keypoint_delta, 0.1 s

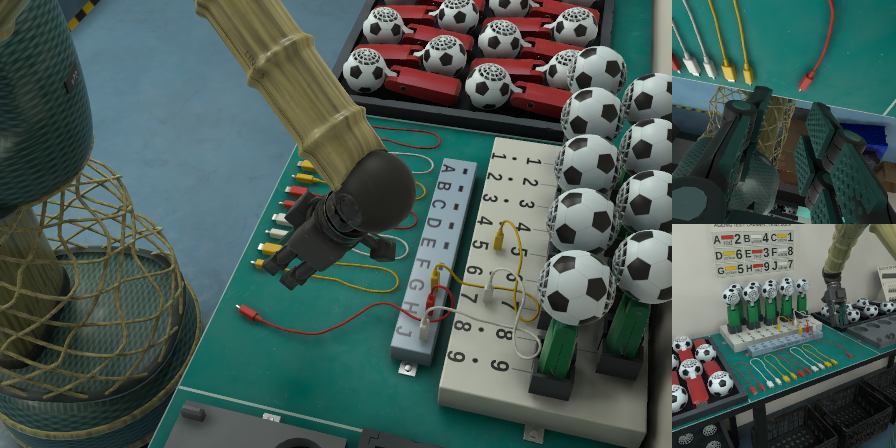R -95 747 647, -47 82 32, -49 6 -87, 32. Camera 889, -4 73 69, 100 5 0

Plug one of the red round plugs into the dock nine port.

R489519489478475515475474517
